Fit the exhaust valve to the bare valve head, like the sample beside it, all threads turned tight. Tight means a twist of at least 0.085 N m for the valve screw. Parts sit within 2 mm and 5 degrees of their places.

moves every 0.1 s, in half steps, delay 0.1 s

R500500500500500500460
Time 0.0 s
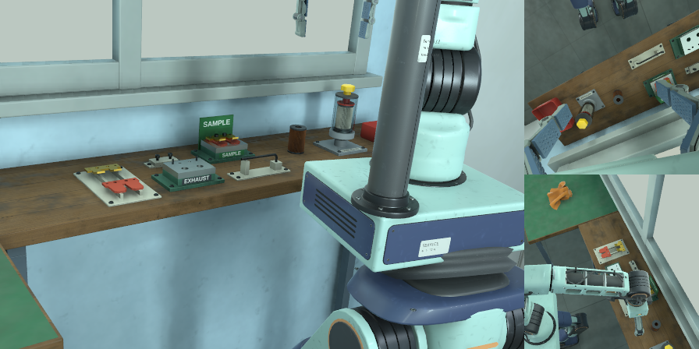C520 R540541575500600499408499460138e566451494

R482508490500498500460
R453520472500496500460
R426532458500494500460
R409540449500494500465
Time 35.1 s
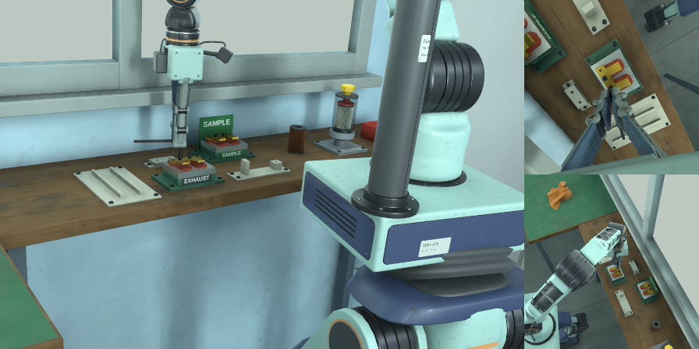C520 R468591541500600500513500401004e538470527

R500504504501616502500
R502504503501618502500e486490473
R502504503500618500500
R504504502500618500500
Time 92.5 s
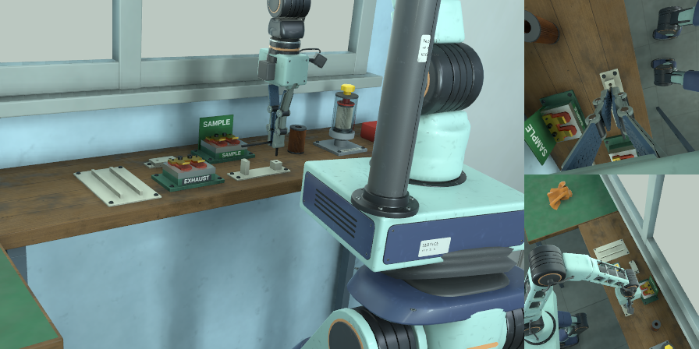C520 R517594564500600500558500418004e545459513

R502504503
R503510505498502501500
R502514503
R501514502
R500512500
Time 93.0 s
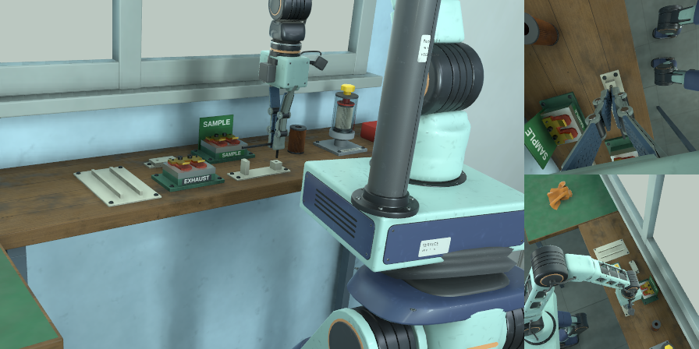C520 R517597565500600499557500418004e545460515

R502508499
R502504499
hold
hold
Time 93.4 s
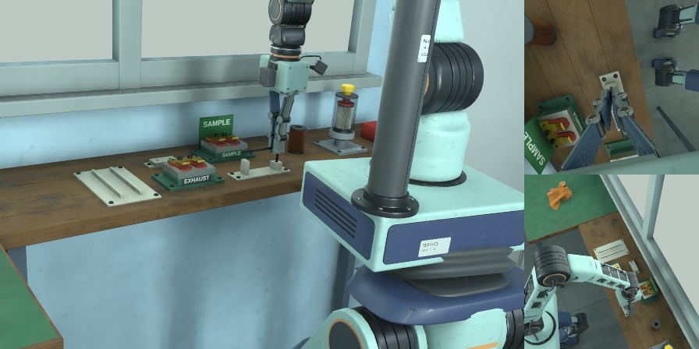C520 R517598565500600499557500418004e544461516

R500508500
R500516500
R500516500
R500512500
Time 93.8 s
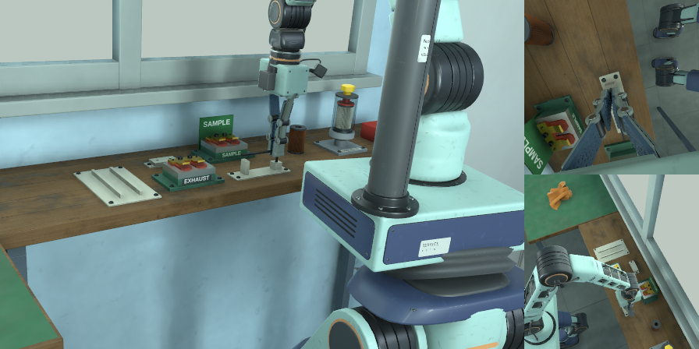C520 R517600565500600499557500418004e544462517

hold
hold
hold
R500500500500500500535
hold
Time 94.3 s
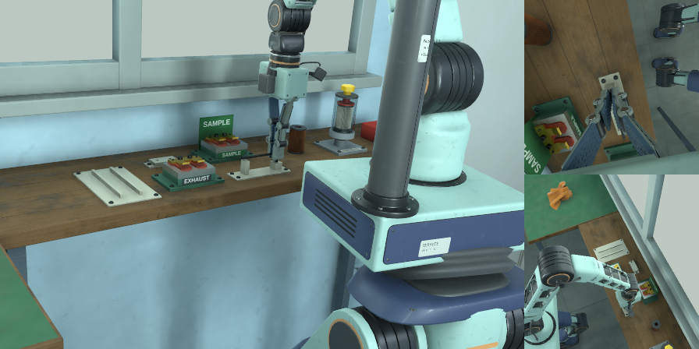C520 R517601565500600499557500418004e543462518

hold
hold
hold
hold
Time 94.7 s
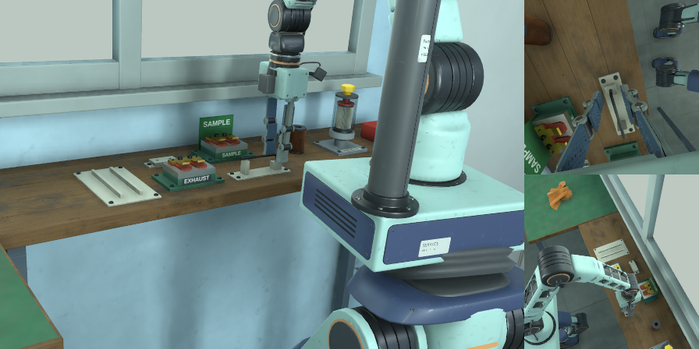C520 R517601565500600499557500418041e543462518

R500488500
R500468500
R504440495
R511414484
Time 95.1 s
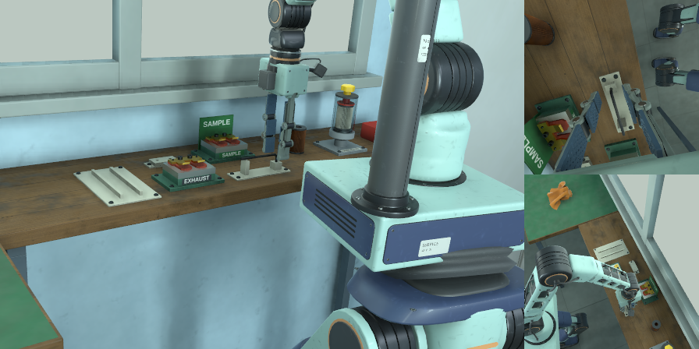C520 R517597565500600499557500418041e546459513

R522410471
R531430458
R527458463
R514484480
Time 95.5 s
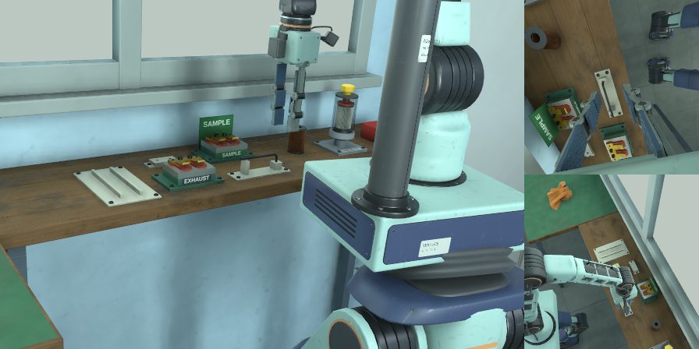C520 R522580558499600500557500418041e556452499

hold
hold
hold
hold
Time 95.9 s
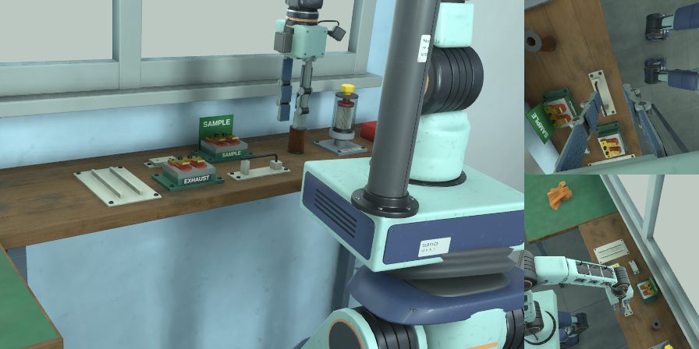C520 R523579557500600500557500418041e556452498

hold
hold
hold
hold
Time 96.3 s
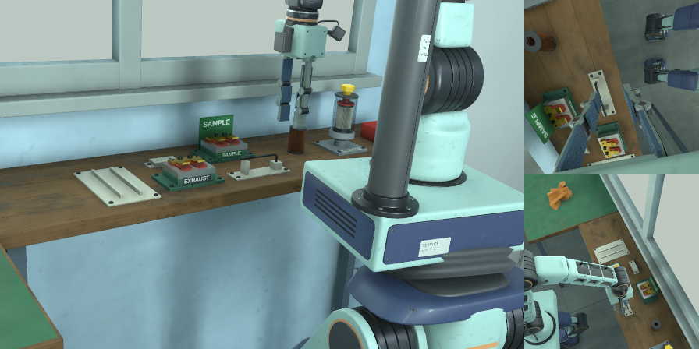C520 R523579557500600499557500418041e556452498

hold
hold
hold
hold
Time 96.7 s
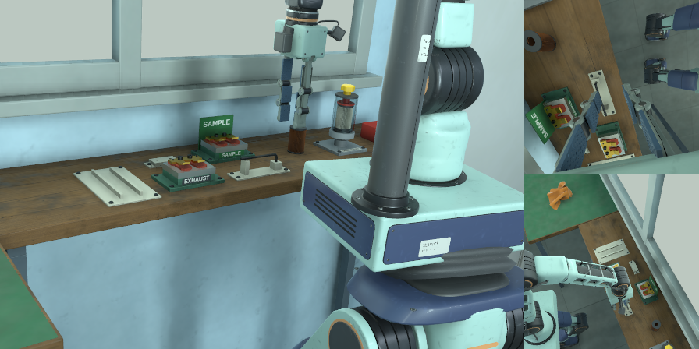C520 R523579557500600499557500418041e556452498

done
